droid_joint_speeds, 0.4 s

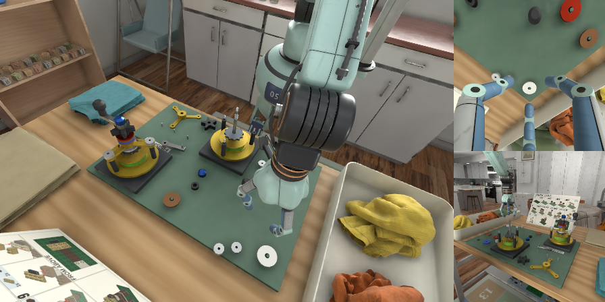R joints -13 45 75 -3 52 -90, 578 135 132, 0 -1 -100, -25 97 -1, 59, tips 0 -38 147, 33 19 146, -32 18 147. Torso joints 281. Base. Camera 821 136 553, -60 -27 -75, -49 87 8

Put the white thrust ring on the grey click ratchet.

[-0.08, 0.56, -0.73, 0.00, 0.17, 0.08, 0.58, 0.000, 0.000, 0.000, 0.000, 0.000, 0.000, 0.000, 0.000, 0.000, 0.000, 0.000, 0.000, 0.000]
